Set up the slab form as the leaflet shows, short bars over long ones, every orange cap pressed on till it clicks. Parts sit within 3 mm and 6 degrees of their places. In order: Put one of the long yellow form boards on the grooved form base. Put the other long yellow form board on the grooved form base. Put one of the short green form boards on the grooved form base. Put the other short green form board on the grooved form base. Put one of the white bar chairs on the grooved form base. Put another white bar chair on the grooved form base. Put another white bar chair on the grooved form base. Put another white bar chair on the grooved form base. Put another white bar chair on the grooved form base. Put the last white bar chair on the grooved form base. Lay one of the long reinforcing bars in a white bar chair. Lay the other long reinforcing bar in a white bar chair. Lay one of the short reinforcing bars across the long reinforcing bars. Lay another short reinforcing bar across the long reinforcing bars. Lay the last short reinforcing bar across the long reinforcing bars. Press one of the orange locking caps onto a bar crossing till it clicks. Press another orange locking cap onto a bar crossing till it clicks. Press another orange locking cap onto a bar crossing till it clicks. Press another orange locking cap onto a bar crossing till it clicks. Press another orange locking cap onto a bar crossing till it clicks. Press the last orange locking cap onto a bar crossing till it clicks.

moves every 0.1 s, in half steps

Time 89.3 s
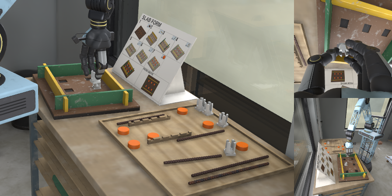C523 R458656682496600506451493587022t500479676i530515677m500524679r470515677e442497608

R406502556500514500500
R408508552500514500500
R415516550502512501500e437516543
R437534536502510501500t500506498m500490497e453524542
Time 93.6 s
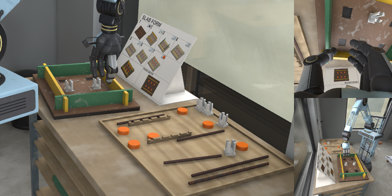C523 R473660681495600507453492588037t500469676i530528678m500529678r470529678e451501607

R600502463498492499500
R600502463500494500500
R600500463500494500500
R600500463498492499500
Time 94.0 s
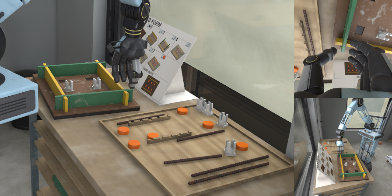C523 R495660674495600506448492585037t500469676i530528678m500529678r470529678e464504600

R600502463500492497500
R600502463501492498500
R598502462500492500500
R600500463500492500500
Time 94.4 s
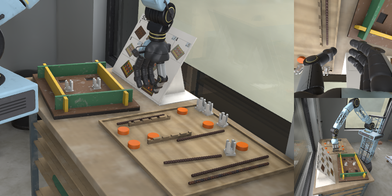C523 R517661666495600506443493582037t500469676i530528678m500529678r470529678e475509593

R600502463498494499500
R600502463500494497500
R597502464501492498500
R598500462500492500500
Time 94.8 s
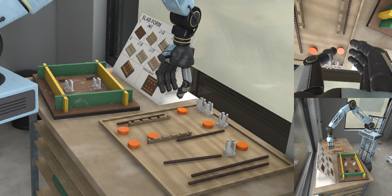C523 R538661658495600505438493578037t500469676i530528678m500529678r470529678e486516587

R600500463498492499500
R600502463500492497500
R598502462501492498500
R598502462501494498500
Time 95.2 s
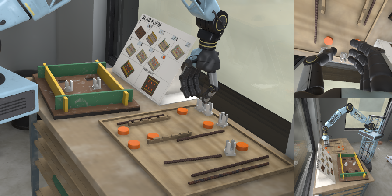C523 R560661650495600504433493574037t500469676i530528678m500529678r470529678e495525581

R593502466500494497500
R580502471498494499500
R558500477
R539500484501498498500
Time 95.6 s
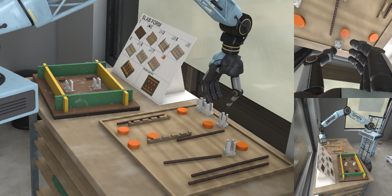C523 R577662644495600504430494571037t500469676i530528678m500529678r470529678e502535578

R519498494
R506500499
hold
R500500500
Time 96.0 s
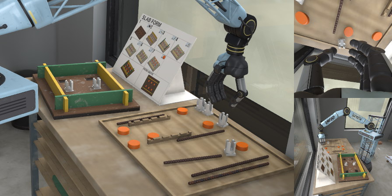C523 R580662643495600504430494571037t500469676i530528678m500529678r470529678e503536577

hold
hold
hold
R499520502498498499500
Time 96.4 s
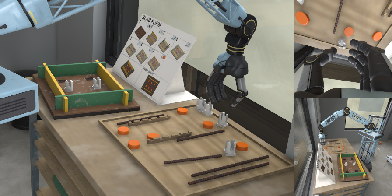C523 R580662643496600504430494571037t500469676i530528678m500529678r470529678e503536577

R500540503
R502550504500498500500
R503544502
R500538500
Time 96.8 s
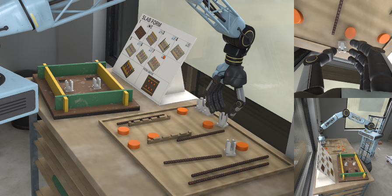C523 R580672644496600504429494570037t500469676i530528678m500529678r470529678e505542579

R500532500
R500520500
hold
hold
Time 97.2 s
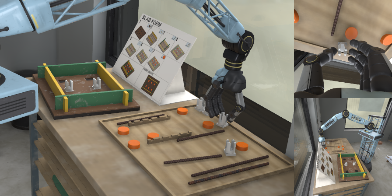C523 R580676644496600504429494570037t500469676i530528678m500529678r470529678e506545580

hold
Rt500503499i500499500m500498500r500499500
Rt500506499i500495500m500495500r500495500
Rt500506500i500492500m500491500r500492500
Ri500496500m500495500r500494500
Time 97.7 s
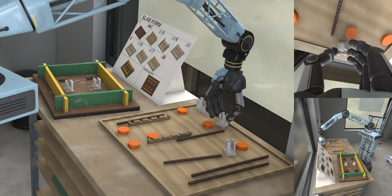C523 R580676644496600504429494570028t500473676i530524678m500525678r470525678e506545580

Rt500504500i500495500m500495500r500496500
Rt500501500i500499500m500499500r500499500
Rt500510497i500495499m500494498r500496499
Rt500518493i500492497m500489496r500492497
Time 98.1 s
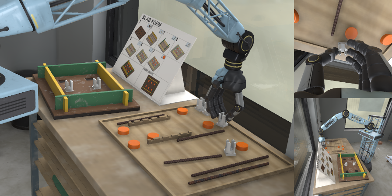C523 R580675644496600504429494570023t500477676i530519677m500523679r470520677e506545580

Rt500520492i500491497m500487496r500491497
Rt500518493i500492498m500484495r500492498
Rt500510497i500498500m500483495r500498500
Rt500508497
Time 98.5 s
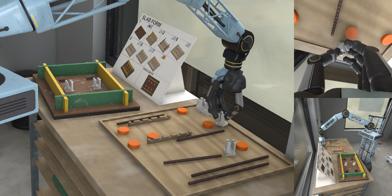C523 R580675644496600504429494570021t500481674i530512675m500526679r470512675e506545580

Rt500506498i500502501r500502501
R500498500t500505499i500503501m500484495r500502501
R500480500t500504499r500502501
R496462499m500486496r500502501
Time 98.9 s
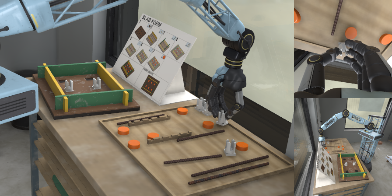C523 R580673644496600504429494570022t500479675i530514676m500524679r470514676e506544579

R481454506500502500500t500505498i500502500m500487496
R460460515500504500500m500488496r500502500
R434472527500506500500t500505498
R413480532499508502500
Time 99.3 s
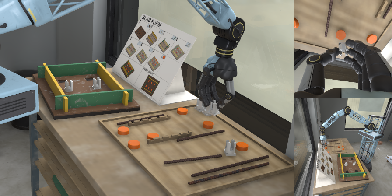C523 R570665648496600504431494573022t500478675i530516676m500523679r470516676e501533580

R403484536499510502500t500507497
R400486537499510502500t500509497i500499500r500499500
R400486537500510500500t500512496i500497500m500486496r500497500
R402486538500510500500t500511497i500498500
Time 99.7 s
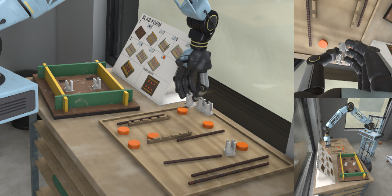C523 R548662655497600504437495578022t500479675i530514676m500524679r470514676e491521585

R400484537500510503500t500511496i500498499m500486495r500498499
R400486537500510503500t500506498i500501500m500487495r500501500
R403486536499510502500t500507497i500501500m500486495r500501500
R402486538499510502500t500505498i500502501m500487496r500502501e443464531
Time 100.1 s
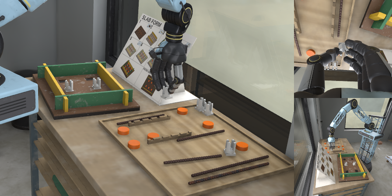C523 R527659663496600505444494582022t500479675i530514676m500524679r470514676e480512590

R402484538502510501500t500505499i500502501r500502501
R400484537502508501500t500507497i500501500m500487496r500501500
R401486535499508502500t500507498m500488496
R400486537499510502500t500506498i500501500r500501500
